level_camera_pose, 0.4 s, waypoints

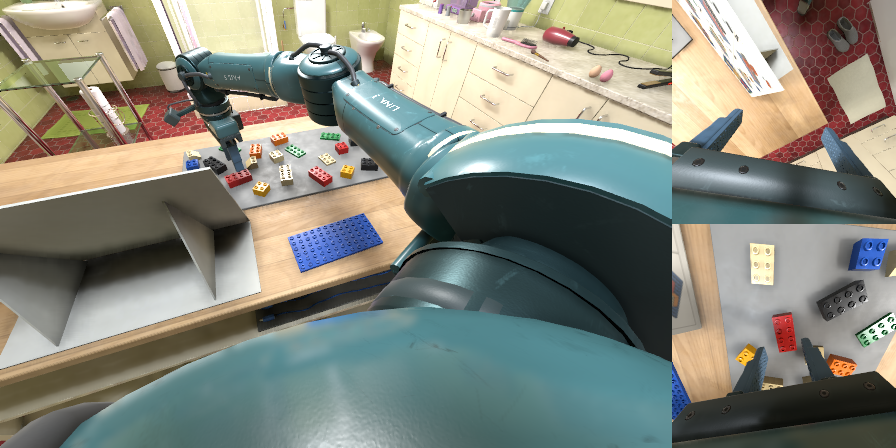R -257 385 541, 1 100 1, -60 0 80, 48. L -592 143 134, 0 100 0, -46 0 -89, 110. Base. Head -48 49. Camera 460, 0 76 65, 100 0 0
R436596385501600501440500580048 L352536284500600500454500411110 B500500500 E500500

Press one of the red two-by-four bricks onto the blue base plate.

R435600386501600502445499584048 L352536283
